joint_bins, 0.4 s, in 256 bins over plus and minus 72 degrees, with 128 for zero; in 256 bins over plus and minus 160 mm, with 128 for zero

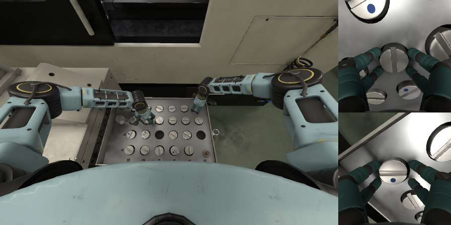R joints 81 28 -124 75 92 -51 -102, 498 -188 41, 0 0 -100, -86 50 0, 46, tips 19 -31 131, 19 31 131, -19 32 131, -19 -32 131. L joints 74 36 -114 96 70 -59 -41, 413 146 41, 0 0 -100, 34 94 0, 42, tips 18 28 131, 19 -29 131, -19 -28 131, -19 28 131. Torso joints 688. Base. Head 0 62. Camera 117 0 698, 47 0 -88, 0 -100 0

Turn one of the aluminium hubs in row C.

128 128 128 128 128 128 128 86 128 126 128 128 124 128 128 125 128 128 131 128 128 128 128 128 128 128 128 48 128 128 128 128 131 128 128 126 128 128 129 128 128 128 128 128 128 128
